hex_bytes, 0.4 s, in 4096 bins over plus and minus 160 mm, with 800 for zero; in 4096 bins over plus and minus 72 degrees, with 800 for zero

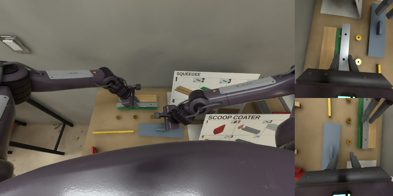R 82 647 238, -29 93 24, -10 -28 96, 38. L -61 677 347, 42 91 0, 0 0 -100, 27. Base. Head -8 60. Camera 1584, 0 87 50, 100 0 0

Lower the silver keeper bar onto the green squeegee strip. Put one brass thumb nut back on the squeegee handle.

800800800800800800A887BA7068A6800800800DBE800800800800800
